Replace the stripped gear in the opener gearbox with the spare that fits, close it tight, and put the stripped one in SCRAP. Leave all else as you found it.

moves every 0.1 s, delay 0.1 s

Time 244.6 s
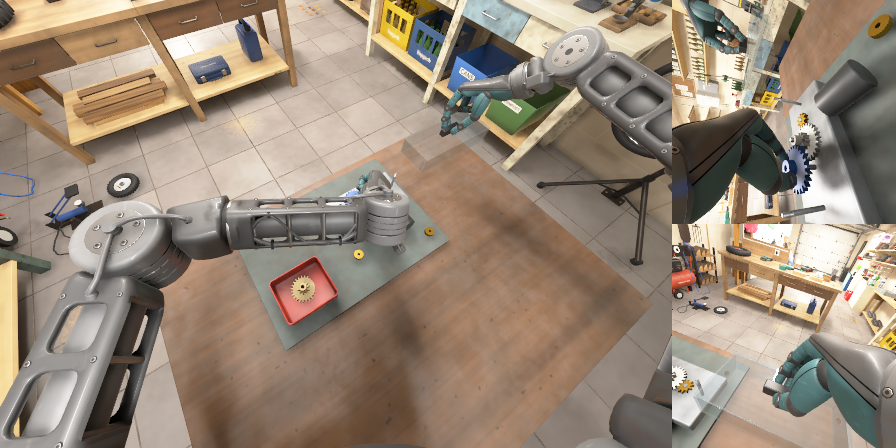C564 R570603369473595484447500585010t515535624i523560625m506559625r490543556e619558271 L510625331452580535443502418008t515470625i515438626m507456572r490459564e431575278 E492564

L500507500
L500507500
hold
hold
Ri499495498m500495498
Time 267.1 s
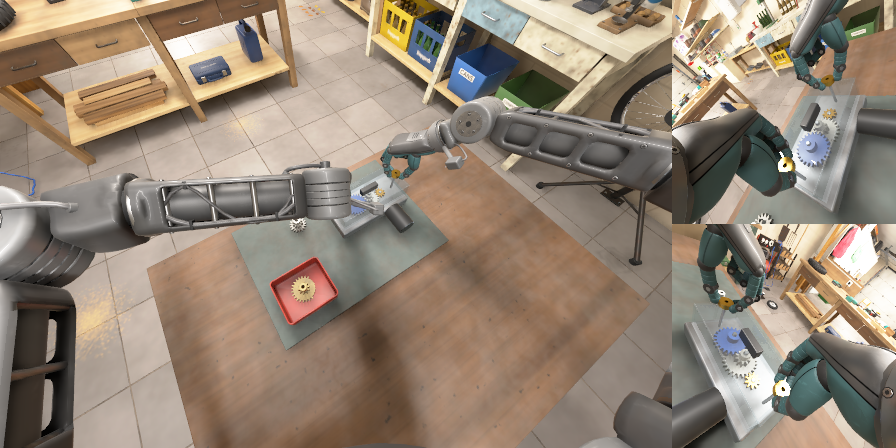C564 R538623349500600500416500553016t515531624i524561625m507563624r490543556e615551273 L499622325499600500485500401016t516469624i523438625m506437624r490457556e411558272 E492564

R501500501500529500500e489469496 L499500501500530500500e482502492
R501500501500528500500e490478498 L499500502501529500500
R501500501500529500500e495493501 L499500502501530499500
R501500501500533500500e500508504 L499500501501532499500t498485495
R501501501500536500500e501517507 L499500501501535500500
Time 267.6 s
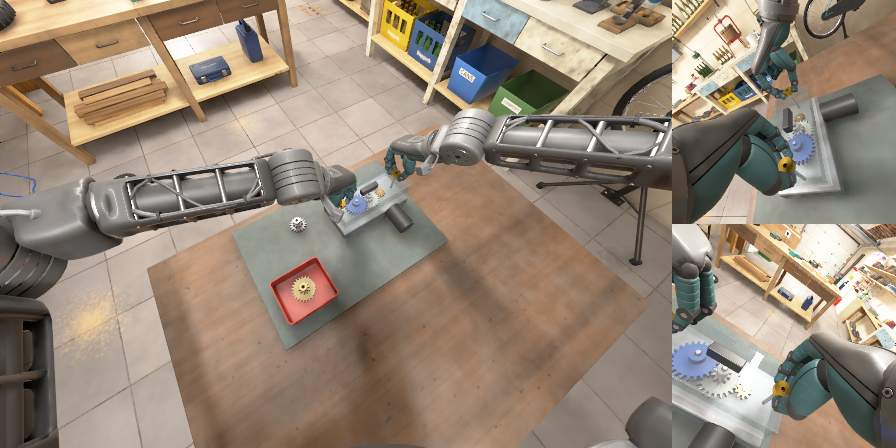C564 R538623348500600500454500589016t515531624i524561625m507563625r490543556e611538271 L499622325500600500436500423016t515469624i523438625m506437624r490457556e402559269 E492564

R501500501500537500500e499521510 L499500502501537500500
R501500501500538500500e491518514 L499499502500538500500e502528503
R501500501500539499500 L499499502500539500500
R501500501500539499500 L500500502501540499500
R501500501500544500500 L500500502501545499500
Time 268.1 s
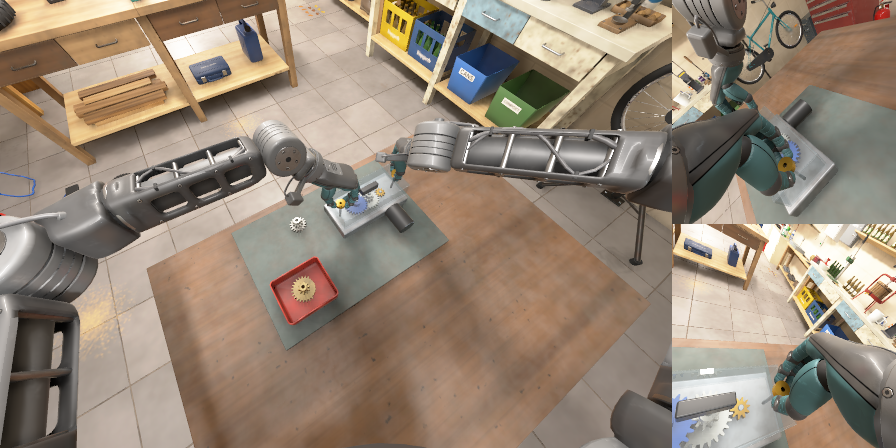C564 R538622348500600500519500598016t515531624i524561625m507563624r490543556e608546277 L498622325499600500402499479016t514468624i523437625m506436625r490457556e402569269 E492564

R501500500500550500500t501513496i499495498m499494498e459497522 L500499502501551500500
R501500500500555499500 L500499502501556500500
R501500500500558499500e453506521 L501500501501559500500e560500516
R501500500500549500500t500507499i499498500m500497499 L501499501500550500500t499493498i500504499m500504499
R501500500500530500500t500501500i500500501m501500500 L501499500500531500500t501500500i500501500m500501500
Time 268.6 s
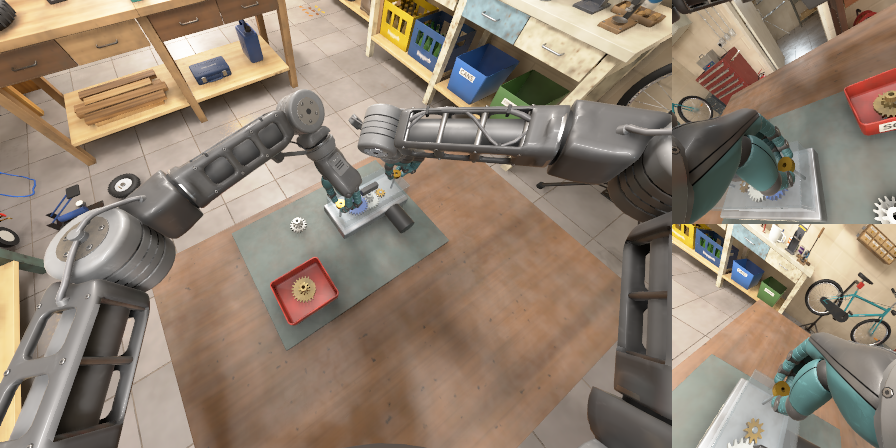C564 R538622349500600500590500543016t515531624i524561625m506563625r490543556e588546287 L498622325500600501425499566016t514468624i523437625m506436625r490457556e423576276 E492564

R501500499500513500500t500498500i500502500m500502500 L501499499500514500500t500502500i500498500m500498500
Rt501497500i500504500m500504500 Lt500504500i500496500m500496500
Rt501494500i500509500m500507500r500499502 Lt500506500i500493500m500493500r500501502
Rt500494500i500509500r500499505 Lt500507500m500496500r500502506
Rt500496500i500505500r500499506 Lt501505500r500503507
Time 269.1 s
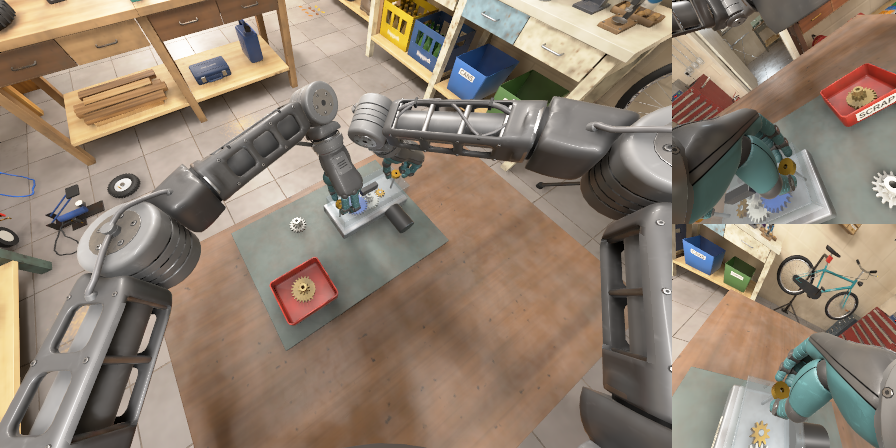C564 R538622348500600500597500525028t515525625i524568625m507569625r490542557e582548290 L499622325500600500439500579028t514474624i524431625m506430625r490458557e432575278 E492564

Rt500499500r500499506 Lr500502506
R500500501500487500500r500499505 L500501501500487500500m501499500r500501504
R500500501499465499500e522490490 L500501501500465500500e460503493
R500500500499448499500r500499502 L499501500500449500500
R499500499500443500500e544492480 L499500499500444499500r500500501e440497485
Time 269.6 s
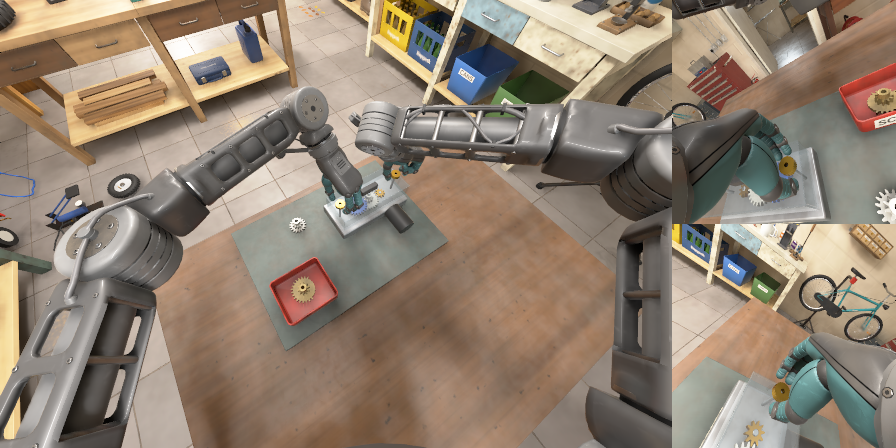C564 R538622349501600500584500555033t515523624i524571625m507571625r490541565e586547288 L499622326499600501417499556033t515478624i524430625m507429625r490460565e425575277 E492564

R500500500500447501500r500500501 L501500499500446499500
R500499500500452501500 L501499500500451499500e464479487
R501500500500456501500e534505480 L500500500500456499500
R501500501500460500500 L499500500500459499500
R500499501500462500500 L500500499499462499500
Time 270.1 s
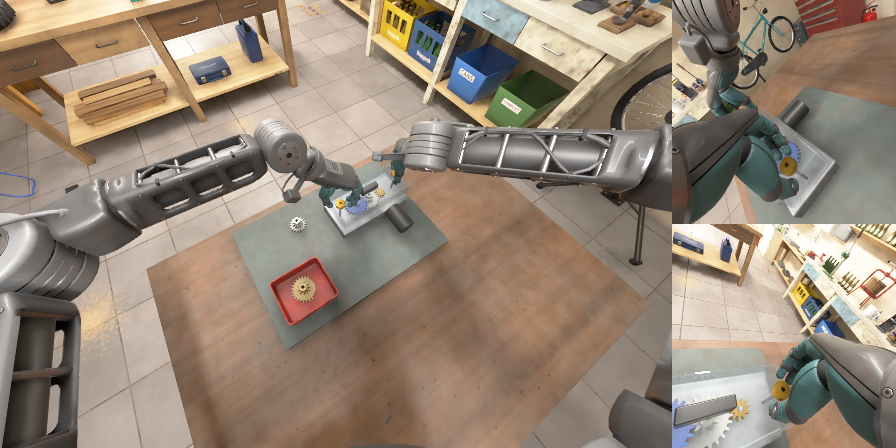C564 R538622349500600500510500600033t515523624i524571625m507571625r490540566e607546278 L499622326499600501404499471034t515478624i524430625m507429625r490460566e403568270 E492564

R500500500499463501500 L501500499499463499500
R501500500499464501500e515506489 L501500499499464499500e500497500
R501500501500465501500 L501500500500465499500e502511502
R500499501500465500500 L500501501500465500500
R500500501500465500500e508523499 L500499501500465500500
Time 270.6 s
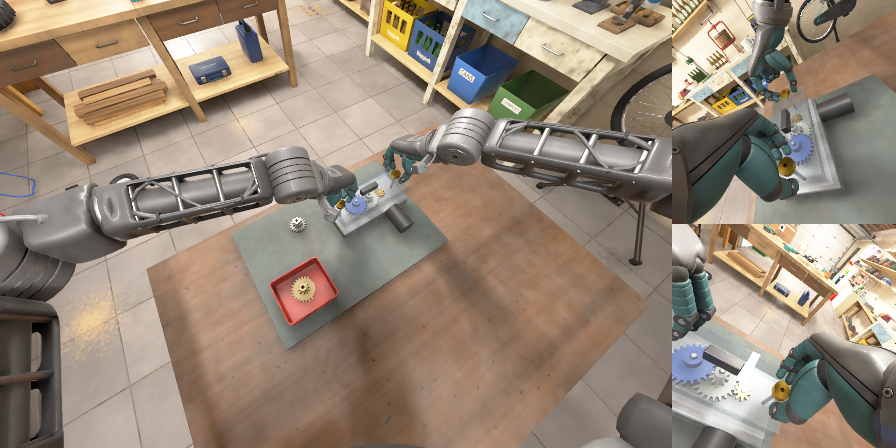C564 R538622349500600499448501585033t515523624i524571625m507571625r490540566e616549272 L499622325500600500441500419034t515478624i524430625m507429625r490460566e401563268 E492564

R499499501500464501500e506533502 L501499501500464500500
R500501500500464501500e502539505 L500500501500463500500
R500500500500463500500 L501501500499463500500
R501500500500459500500 L500500500499459500500
R500499501500454501500 L501500500500455501500
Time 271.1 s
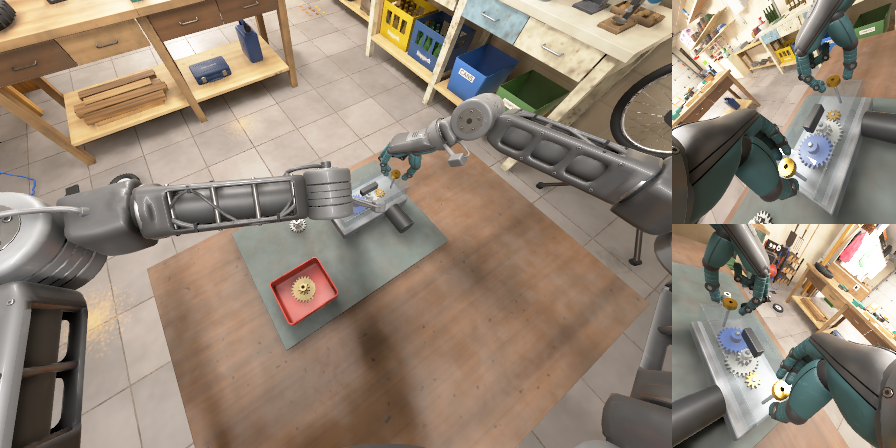C564 R538623349501600499407501536033t515523624i524571625m507571625r490540566e617564274 L499622326501600500503500400034t515478624i524430625m507429625r490460566e411562273 E492564

R500500501500450501500 L501499500500450501500e544502511
R499500500501445500500 L501500500499446500500
R499500500501442500500e448504529 L500500501499443500500e552507507
R499500500500441500500 L500500500499442501500e550504503
R500500501500441500500t500505500i500495500m499496501 L501499500500441501500t500491500i500505500m500504500e550501500
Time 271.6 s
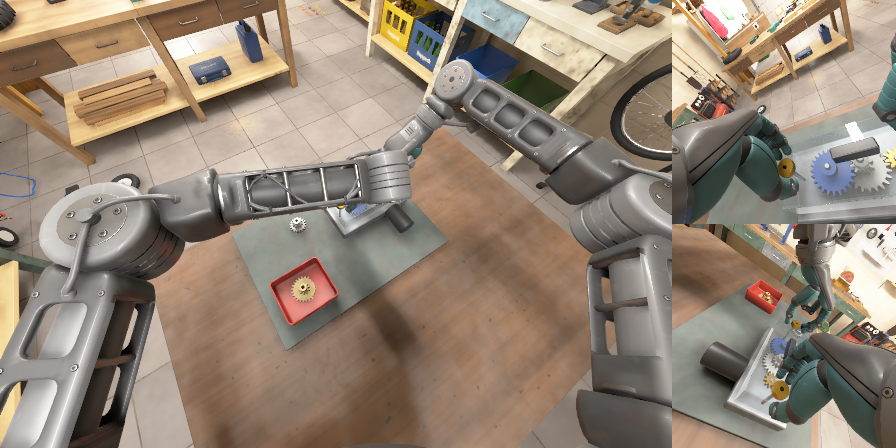C564 R538622349500600500416500445033t515523624i524571625m507571625r490540566e599570286 L499622326501600500583499444034t515478624i524430625m507429625r490460566e433565278 E492564

R500500500500441500500 L500500499500441501500e549491497
R500500500500445499500t500505500i500495500m500495500e445492512 L500500499500446501500t500496500i500505500m500505500e544484494
R499500500501454498500t500505500i499495500m500494500e457483506 L500499501500455500500t500497500i500505500m500505500e534487493
R500499500501462498500t500501500i499499500m500498500e469477502 L500500501500463500500t500502500m500505500e527493493
R502499501501468499500t500507498i499496499m500496499r500500499e478479500 L500500500500468500500t500498499i500502499m500500499e521496494
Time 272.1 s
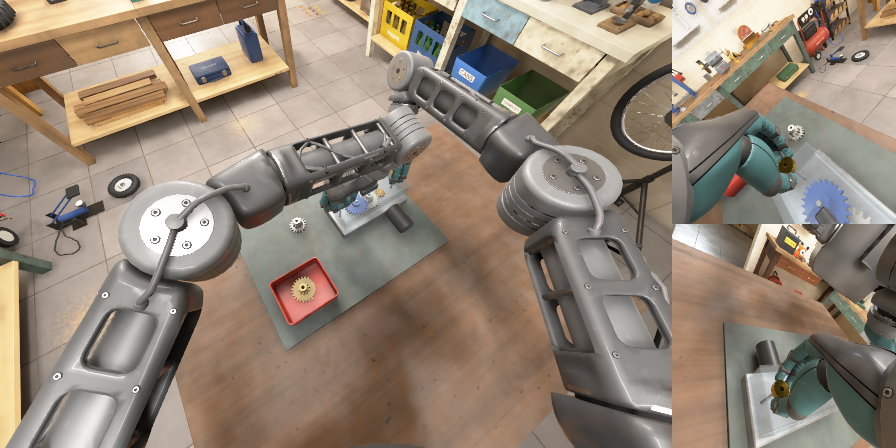C564 R537623349499600499495499400020t516529625i524564626m506564626r490540566e570567294 L499622326500600500594500534020t515470624i524436626m507435625r490460566e456560276 E492564

R502499501500479499500t501513496i499493498m500495497r500500497 L500500500500479500500t501491498i499503499m499502499r500499498
R501500501500492499500t501516495i499491497m500493497 L500500500500493499500t502485496i499506498m499505498r500500497
R501500500501510499500r500500497 L500501500500511500500t502485496i499507498r500500497
R501499500501527500500i499491497m500493497r500500497 L499501500500527500500t502485496i499509498m500506498r500500497e484496504
R501499501500543500500r500500497e526499498 L500501500500543500500r500500497e470504506
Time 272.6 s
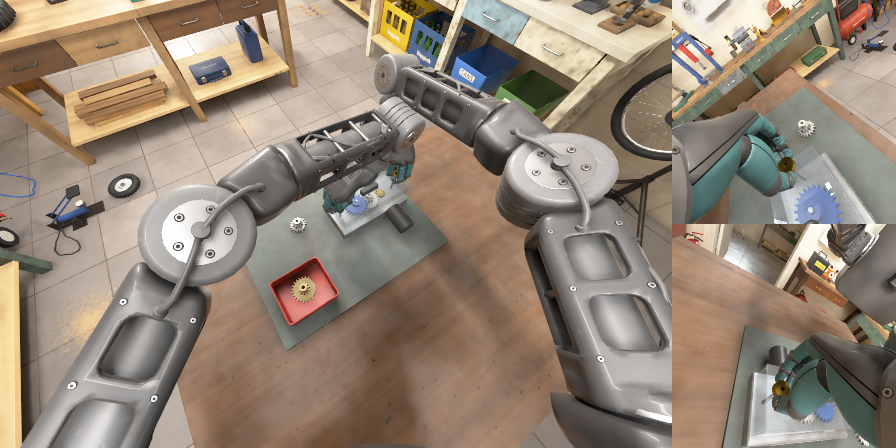C564 R538623349500600500509500400016t515532624i524563625m506562625r490540563e565562295 L499622326500600501589500546017t515469624i524437625m506437624r490460563e461559275 E492564

R500500501500554500500i499492498r500500497 L499501500500554499500t501485495i498509497r500500497e459513510
R500499501500560499500t503515496r500501497 L500500501500560499500r500500497e453510507
R501499500500562500500e566497483 L500500501501561500500r500499497e453502505
R500499500500562500500i498491497r500501498 L499500501501561500500
R500499500501561500500t503513496r500501498e564492470 L499500501501560500500
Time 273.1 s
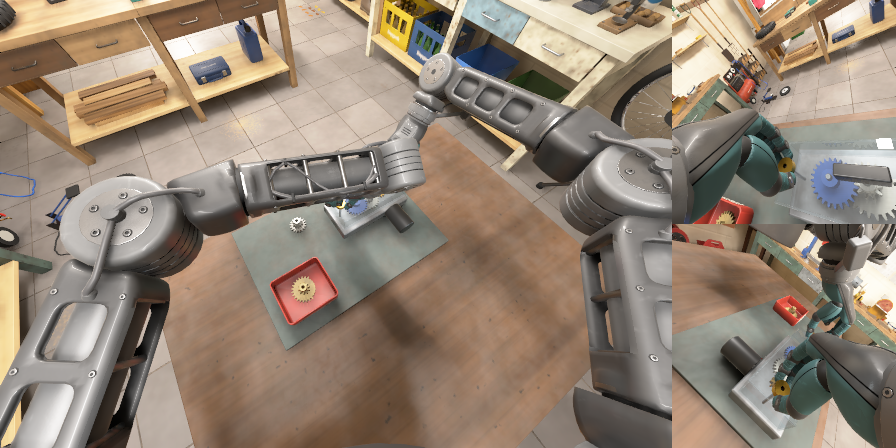C564 R538623349501600500422501438015t514532624i524563625m507562625r490541558e587561291 L499622326500600500587500451016t514469624i523438625m506438624r490459558e441562278 E492564

R500499501501560500500t503512496i498493498m499494498 L499500501500559499500t502484495r500499499
R500500501501558501500t503511497m499495499r500501499e543480469 L499500501500558499500
R500499500501552501500m500496499 L499500501501551500500
R500499500501544501500 L499500501501543500500r500499499
R500500500500539501500t502510497i499493498e506472486 L499500501500539499500
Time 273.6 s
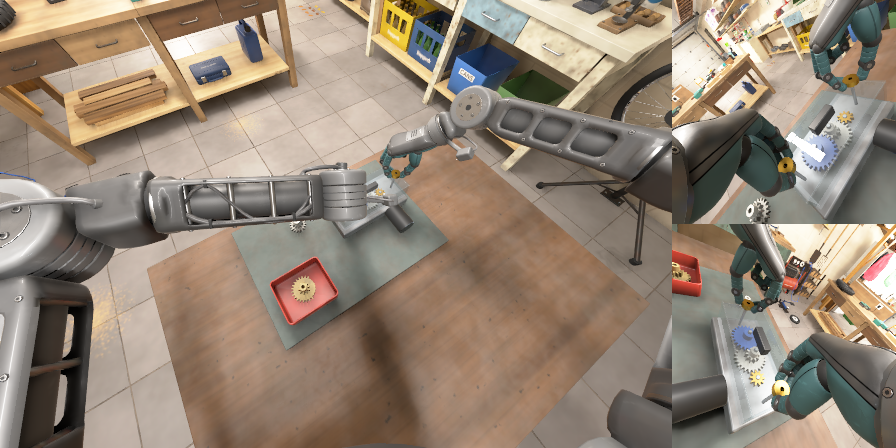C564 R538623349501600500405501532016t516531624i524563625m506561625r490543556e612553276 L499622325499600500507501400016t515469624i523438625m506438624r490458557e416558274 E492564

R500500500500534500500i499494498m500497499 L499500501500534499500
R500500500500529499500 L500500501500529499500e481502492
R500500501500526500500 L500500501500526499500
R500500500500526500500t502511497e485474498 L500500501500525499500t500486496i499507498m500503499
R500500500500526500500t502513496i499493498e491487500 L500500501500525500500t500487496
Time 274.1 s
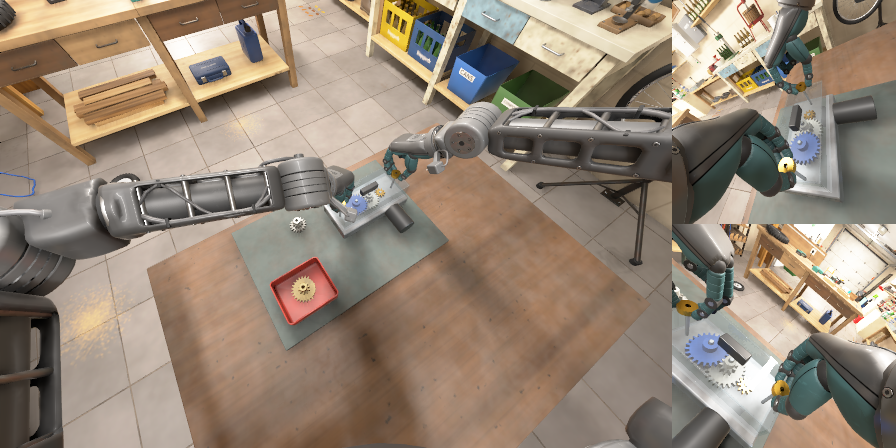C564 R538623349500600500436501577016t516531624i524563625m506561625r490543556e609536272 L499622325500600500453500412016t515469624i523438625m506438624r490457556e404559270 E492564

R500501500500528500500m500496498e496498502 L500500501500527500500t500489497i500506498m500502499
R500500501500530500500t502513496e500507504 L500500501501529500500t500487497m500503499
R500500501501531500500e502515507 L500500501501531500500t500486496i499507498
R500500501501532500500t502514496i498492498e500519510 L500500501500532500500t500484495i498508498m500504498
R500500501500535500500t503515496e496522514 L500500501500534500500m500505498
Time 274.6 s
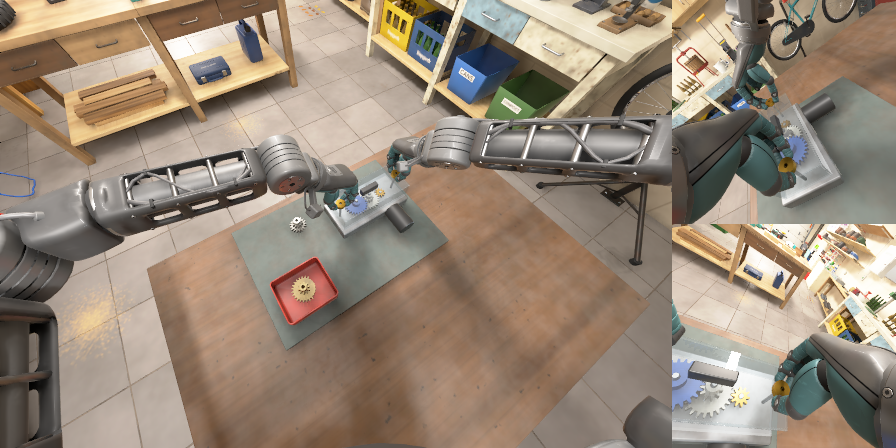C564 R538623349500600500482500598016t515531624i524563625m506561624r490543556e608536273 L499622326500600501416500446016t515469624i524437625m506438624r490457556e400563268 E492564

R500500501500537500500e491525517 L500500501500537500500i499509497e510529505
R500500501500540500500t503514496 L500500501500539500500
R500500501500545500500t503513496i499493498m500497499 L500500501500545500500
R500500501500551499500t502511496i499494498m500498499 L500500501500552500500
R500500501500556499500t502510497 L500500501500557500500e553504517
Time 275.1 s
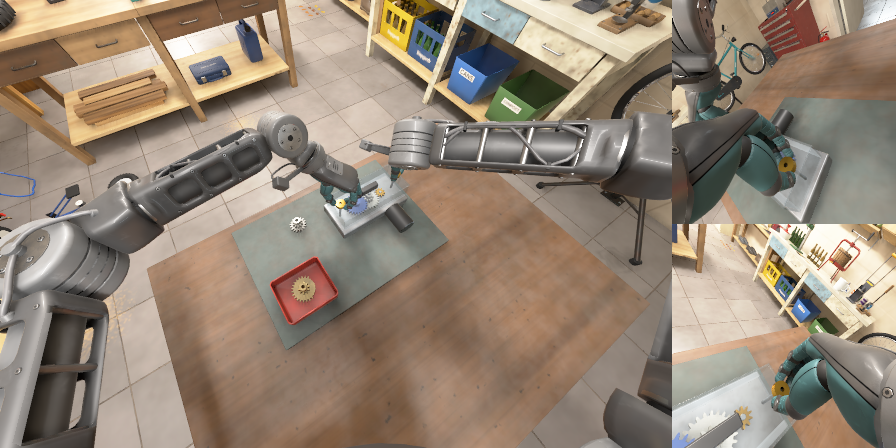C564 R538623348500600500552500585016t515531624i524563625m506561624r490543556e600544281 L499622326500600500401500515016t514468624i524437625m506438624r490457556e407575272 E492564

R500500501500559499500t502510498i499496499m500498500 L501499500501558500500t501486496i498509498
R500500501500546499500t501505499i500498500m500499500e464507514 L501499500501545500500t501494498i499504499m500503499
R500500500500526499500t501500500i500501500m500501500 L501499500500526500500t500501500i500499500m500499500
R500500500499511500500t501498500i500503500m500503500 L500499500500511501500t500502500i500497500m500497500
Rt502496500i500505500m500505500 L500500500t500503500i500495500m500495500
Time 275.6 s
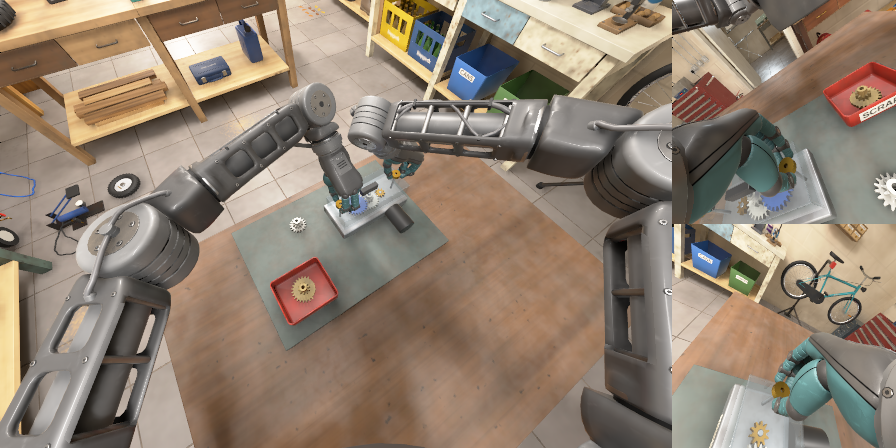C564 R538623348501600500596499527019t514529624i524563625m506562625r490543556e582547290 L499622325501600500438501578019t515470624i524436625m506437625r490457556e432575278 E492564

Rt501493500i500507500m500507500r500499503 L500500500t500506500i500493500m500493500r500501503
R500500500500500500500m500506500r500498506 L500500500500500500500i500495500r500501505
Rt500497500r500498506 L500500500m500497501r500501505
R499500500500499500500r500499505 L500500500500499500500r500501505
R500500500500483501500m500501500r500500504 L500501500500483500500r500501505
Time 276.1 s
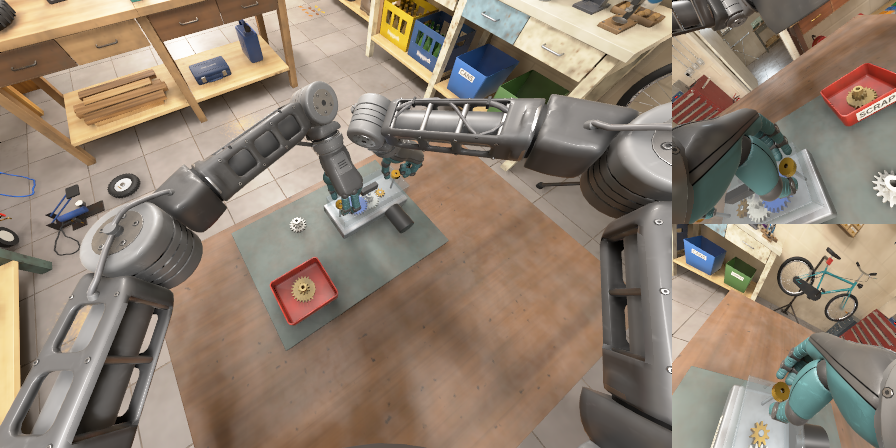C564 R538623349501600500597500526033t515522624i524570625m506570625r490541562e581547290 L499622325500600500439500579032t514476624i524429625m506429625r490458561e433575278 E492564

R500500500500461501500r500500503 L499501500500461500500r500501504e452503492
R501500499500448501500t500501500 L498501499500447500500
R500501499500444500500e545494479 L499500499500443500500t501501500
R500500500501448500500 L500500500499447499500e453488484
R500499500501453500500 L501499500499453499500
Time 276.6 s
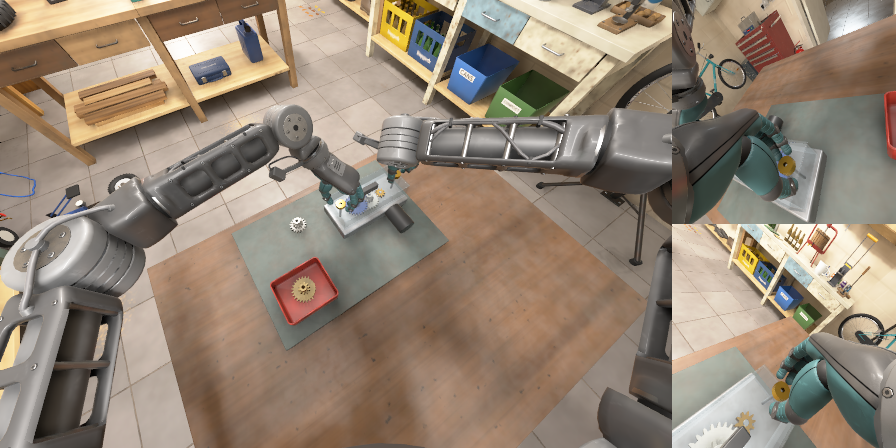C564 R538623349500600500552500585033t515523624i524570625m506571625r490540566e596545284 L498623326499600500401499515033t515477624i524429625m506429625r490460566e412575273 E492564

R500500500500457501500e522504487 L500500500500457499500e475474489
R501500500499460500500 L500500499500459499500
R501500500500462501500 L500500499500462499500
R501500500500463501500 L501500499499463500500e498486498
R501500500500465500500 L501500500499464500500e500502500
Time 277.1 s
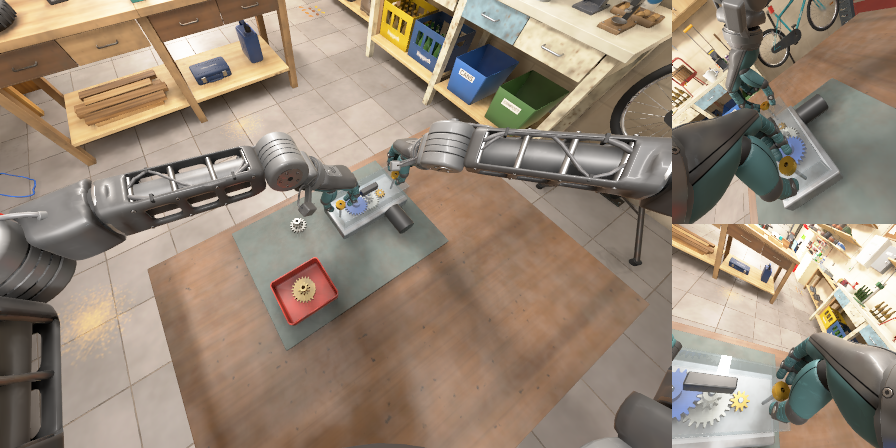C564 R538623348500600500481500598033t515523624i524570625m506571625r490540566e612547274 L498623325500600501417500445033t515478624i524429625m506429625r490460566e401563268 E492564

R500499501500466500500 L500499501500465500500e505509503
R500500501500466500500 L500500501500466500500
R500500501500466500500e508524500 L501499501500466500500
R500500501500465500500e507533502 L501500500500465500500
R500501500500465501500e502537505 L500500500500465500500
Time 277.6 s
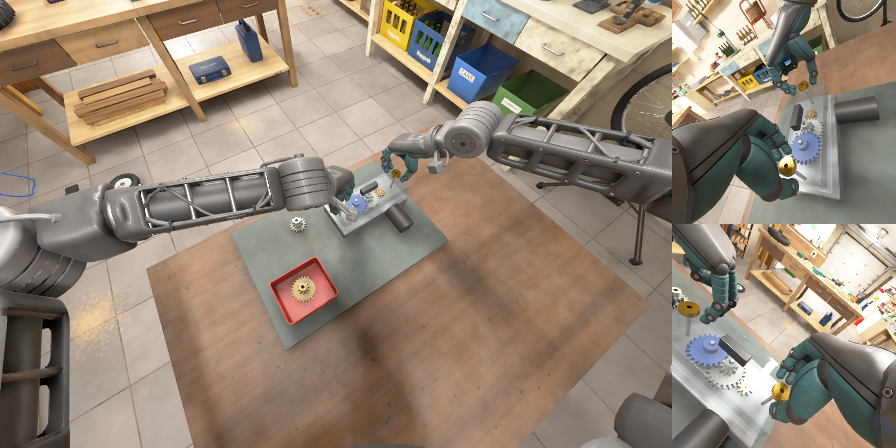C564 R538622349500600500428500569033t515523624i524570625m506571625r490540566e618553271 L499622326500600500465500406033t515478624i524429625m506429625r490460566e404563270 E492564

R500500500500464501500 L500501500500464500500
R500500500500460500500 L501499501500460500500
R500499501500454500500 L501499501499455500500
R500500501500449500500 L501500500499450500500e543503511
R499500500501445500500 L500501500499446501500
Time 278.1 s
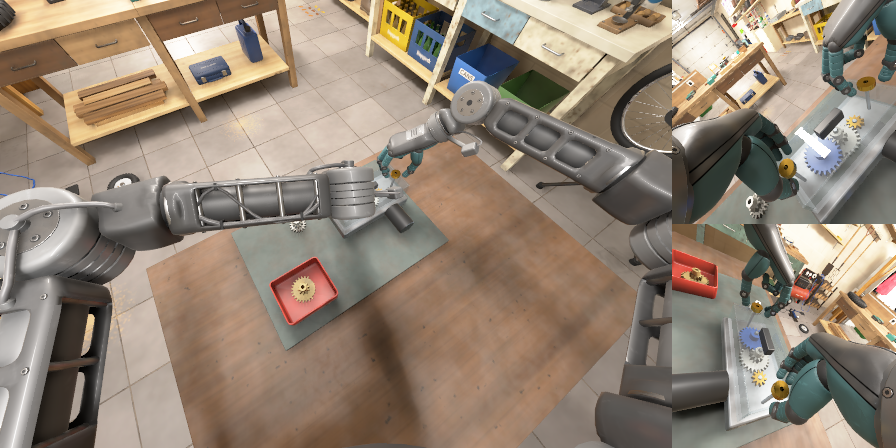C564 R538622349500600499400500503033t515523624i524570625m506571625r490540566e613567277 L499622326501600500536500407033t515478624i524429625m506429625r490460566e418563275 E492564

R499500500501442500500 L501501500499443501500e552496506
R500500500500441500500 L501500500499442501500e553495503
R499500500500441500500t500505500i500496500m500496500 L500498500500441501500t500491500i500506500m500505500e549499500
R500501500501441499500 L500501499500441501500e546496496
R500500500501445499500t500505500i500496500m500496500 L500501499500446501500t500496500i500506500m500505500e543489494
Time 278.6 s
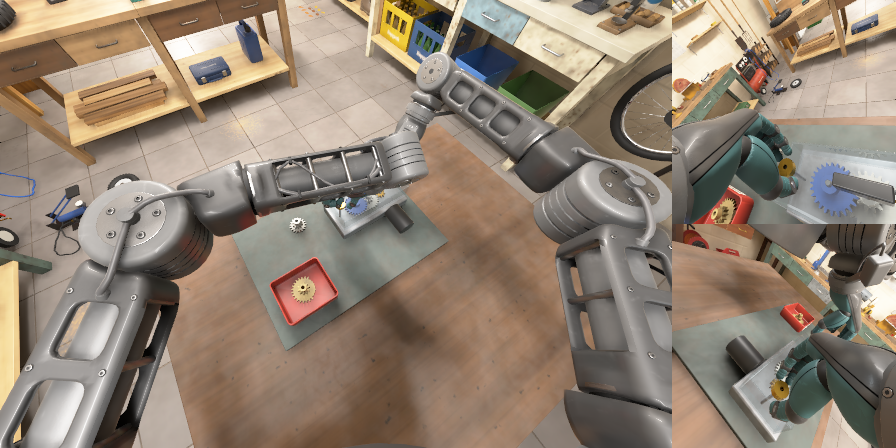C564 R538623349498600500446499416028t515525624i524568625m506569625r490540566e586570291 L499622325500600500599500484026t515473624i524432626m506432626r490460566e444564278 E492564

R500499500501453498500t500504500i500496500m500496500e457485507 L500499501500453500500t500501500i499502500e535488493
R500499500501459498500t500504500i500496500m500496500e467476503 L499499501500459500500t500497499i499502499m500502499e528493493
R501499501501467498500t500501500i499500500m500501500e477478501 L500500500500467500500t501489497i499505498m500505498r500500497e523497494
R501500500500481499500t500506498i499499499m500499499r500500499 L501500499500481500500t501483496i499508498m500507497
R501500500500497500500t500512496i499495498m500496498r500500497 L500500500500498500500t502485496r500500497
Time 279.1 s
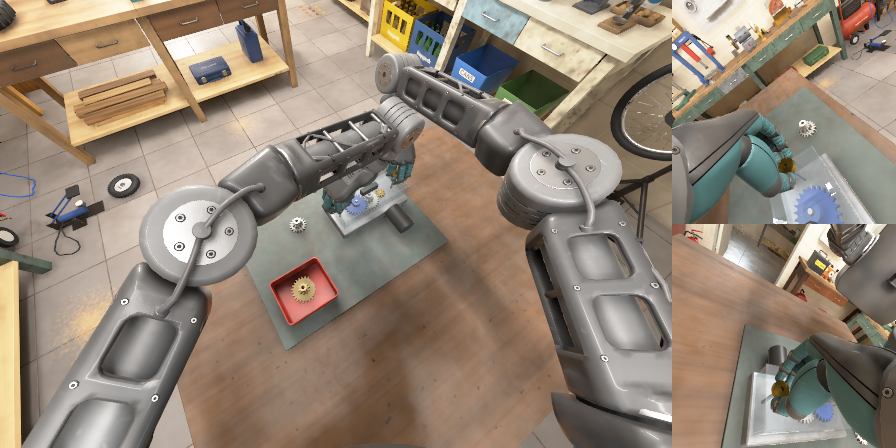C564 R538622349500600500517500401020t516529625i523565625m506565625r490540566e566563295 L499622326500600501583500555017t515469624i524437625m506437625r490460564e461560275 E492564

R501500500500515500500t501514495i499494498m500495498 L499500500499516500500t502485496i499509498m500506498r500500497e491498502
R501500500500532499500t501512497r500500497 L499501499500532499500e478500507
R501500500500547499500t502514496i499493499m499495499r500500497 L499501499500547499500m500506498r500500497e464507509
R500500500500557500500t503515496e549495493 L500500500500557499500r500500497e457511508
R500500500500561500500i499492498m500494498r500500497 L500500500501560500500e454508506
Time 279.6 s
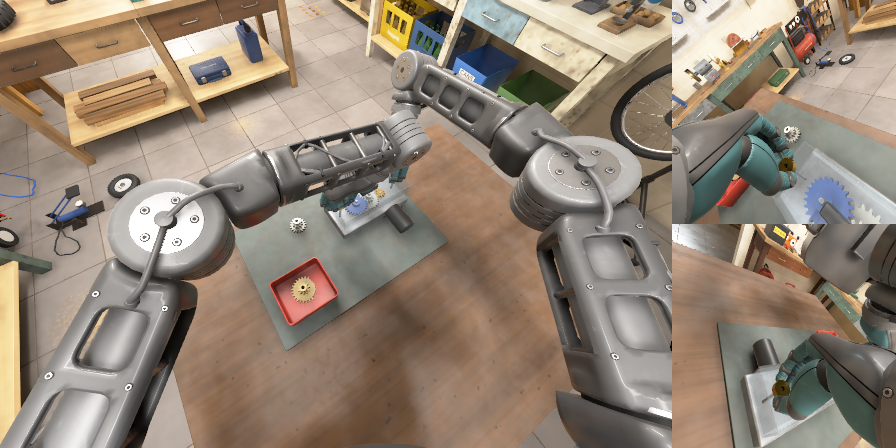C564 R538622349500600500469500405016t514532624i523564625m506563624r490541561e571563294 L499622325500600500600500508016t516469624i524438625m506438624r490460560e454560276 E492564

R500500500500561500500m500494498 L500500501501561500500t501487496i498506498m500504499r500499498
R500500499500561500500i499491497r500501497 L499500501501561500500t501489497
R500500500500561501500 L499501501500559499500t501490497i499505498m500503499r500499499
R500500500501559501500 L499501500500557499500r500499499
R500500500501555501500t503516495i499493498r500501499 L499501500500554500500
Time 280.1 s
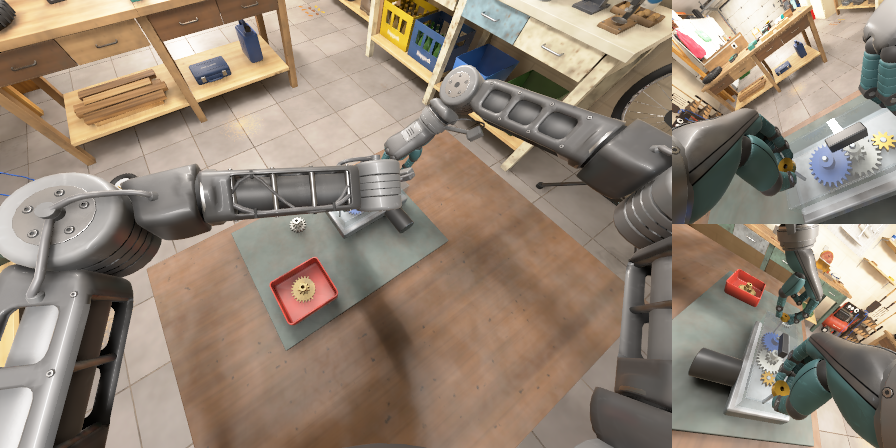C564 R538623349501600500401501483016t515531624i523563625m506562624r490541557e602559284 L499622326500600500554500416016t515469624i524438625m506438625r490458557e429559277 E492564

R500500500500547501500e526482477 L499501501501547500500t501488497r499499499
R499500500500540501500 L499501501500540499500t500486496i499507498m500504498
R499500500500537500500 L499500501500537499500t500485495m500505498e472502490
R500500500500534500500 L499500501500533499500
R500500501500531500500 L499500501500530499500
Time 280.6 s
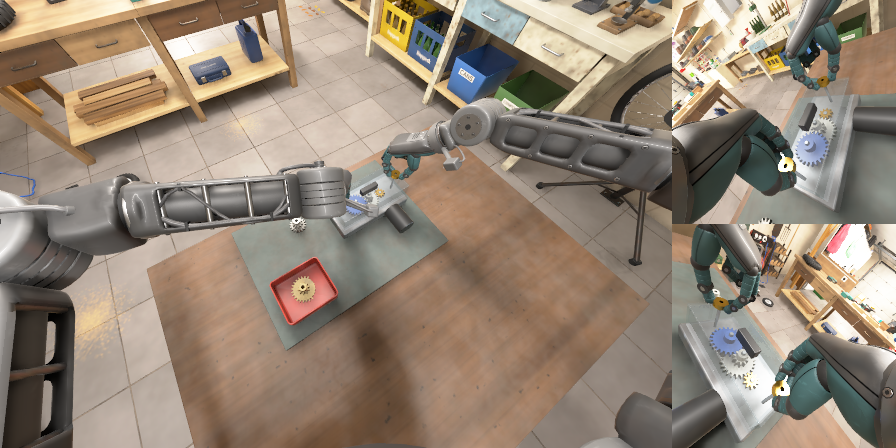C564 R538623349500600500418500557016t515531624i523563625m506562624r490542556e615550273 L499623325500600500478500402016t516469624i524438625m506438624r489457556e409559272 E492564

R500500501500529500500e488471497 L500501501500528500500
R500500501500529500500e490481499 L500501501500528500500e489501495
R500501500500530499500e496497502 L500500501500530500500
R499501501500534499500e499510506 L499500501500533500500
R499501501500537500500e500519509 L499500501500535500500
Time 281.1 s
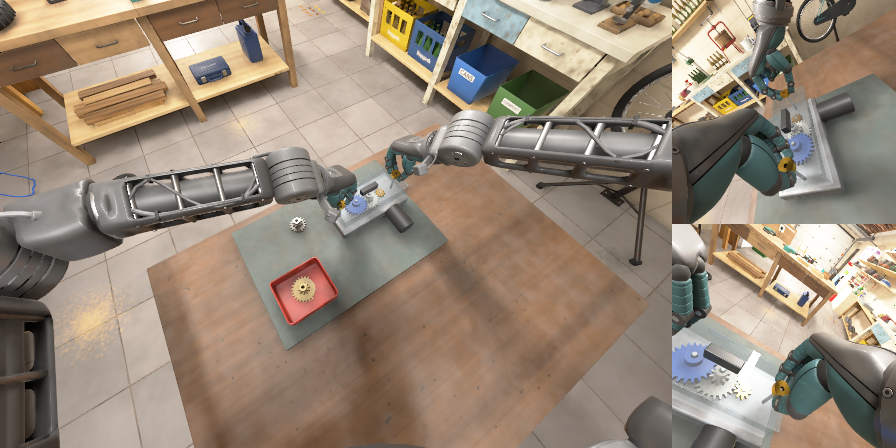C564 R538623348500600500458500591016t515532624i523563625m506562624r490542556e611539271 L499622325500600501432500427015t516468624i524438625m506438624r489457556e401560268 E492564

R500500501501538500500e497523512 L499500501500536499500
R500500501500538500500e497514509 L500500501500538500500e505529504
R500501501500539500500 L500500501500539500500
R500501501500542499500 L500500501500541500500
R500500501499547499500e460494523 L500500501501546500500i498508497
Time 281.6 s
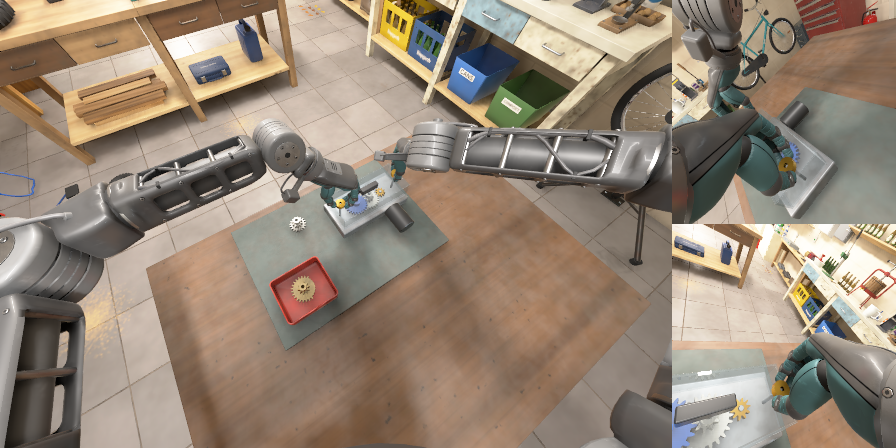C564 R538622348499600501524500597016t515531624i523563625m506562624r490542556e608546277 L499622326500600500401500485015t516468624i524438625m506438625r489457556e403570270 E492564

R500500502499553499500 L500500501501552500500
R500501502500557499500 L500500500501557500500
R500500501500558499500t503513496i499494498m500496498r500501499e454509520 L500499500500558500500t500489497i499507498m500505498
R500500501499543499500t502505499i500498500m500499500r500501500 L501499500500542500500t500496499i500503499m500502499
R500500500499523499500t501500500i500502500m500501500r500499500 L501499500500523501500t500501500i500499500m500499500
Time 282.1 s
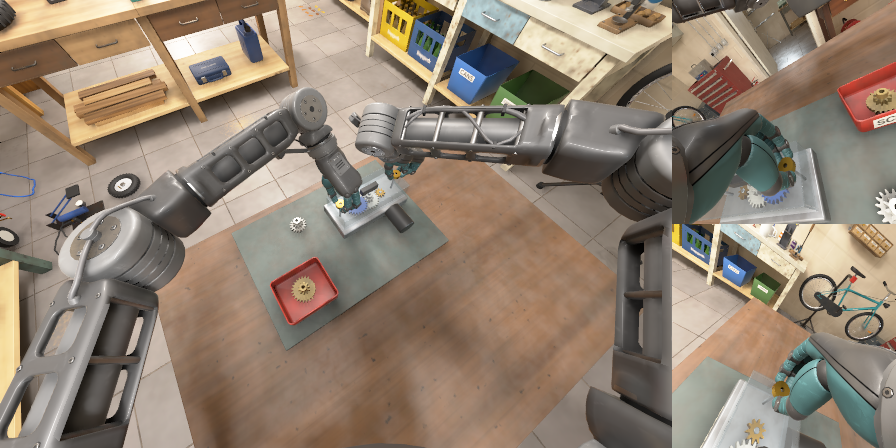C564 R538623348500600501593500538016t514531624i523562625m506561624r490543556e587547288 L499622325501600499430501571016t515469624i524438625m506438625r489457556e426577277 E492564

R500500500499509500500t501498500i500504500m500503500r500499501 L500499500501509501500t500502500i500496500m500497500
Rt501496500i500506500m500505500 Lt500504500i500494500m500495500
Rt501493500i500506501m500507501r500499504 L499500500t500506500i500493500m500493500r500501504
Rt501494500r500499505 Lt500506500r500501505
Rt500497500i500502500r500499506 Lr501501505
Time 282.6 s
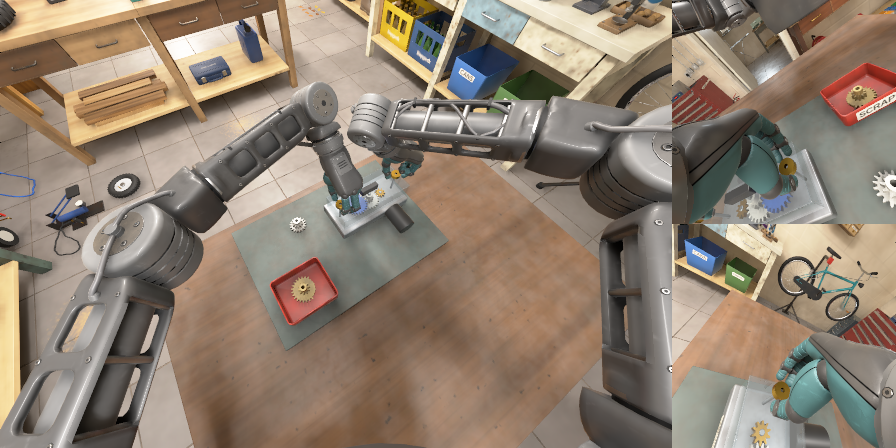C564 R538623349500600500597500526030t515524624i523569626m506568625r490541559e582548290 L499622325500600500439500579029t516475624i524430625m506431625r489458558e433575278 E492564

R500501500500498500500m500502500r500499505 L500500500500497500500r501501505
R501501500500480500500r500499504 L500501500500478501500r500501505e474500497
R501501500500458500500 L499501501500456501500t499500500
R501500499500446500500e542490482 L498501500500445500500e439500486
R500500499499444500500 L499500499500444499500
